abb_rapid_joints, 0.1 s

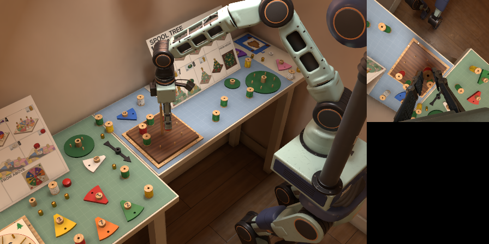R joints -19 35 25 92 -17 58 -6, 453 314 145, -1 -1 -100, -82 58 0, 29. Torso joints 333. Base. Camera -345 927 1125, 54 -46 -70, -65 -76 0
MoveAbsJ [-18.9,34.7,24.9,91.8,-16.6,58.2,-5.8], vmax, fine, tool0;
g_MoveTo 29.0;
Set_torso [333.2];
Set_base [0.0,0.0,0.0];

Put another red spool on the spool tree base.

MoveAbsJ [-22.2,37.7,24.5,86.6,-17.1,59.9,-3.6], vmax, fine, tool0;
g_MoveTo 23.2;
